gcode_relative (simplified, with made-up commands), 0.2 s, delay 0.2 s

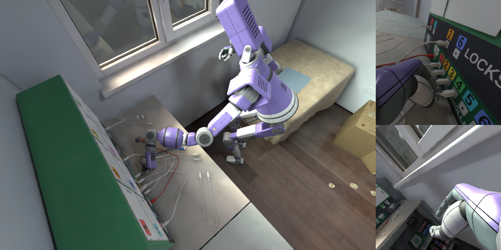R 276 -282 127, 23 91 -36, 97 -24 0, 13, tips 15 27 124, 15 66 125, 6 44 74, -10 41 66. L 543 659 37, 47 60 -65, 78 -62 0, 0, tips 8 -50 120, 17 -51 123, 7 -44 66, -10 -42 58. Base. Camera 135 865 1006, 22 -50 -84, -95 -29 -7

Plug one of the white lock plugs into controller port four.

T1 G91 G1 X0.0 Y0.0 Z0.0 A0.0 B0.0 C0.0 S12.1
T2 G91 G1 X-7.0 Y-3.7 Z-3.0
T2 M100 (thumb) -2.1 27.7 13.6
T2 M100 (index) -4.7 -25.5 13.2
T2 M100 (middle) 0.0 -0.3 2.5
T2 M100 (ring) 0.0 1.1 5.3
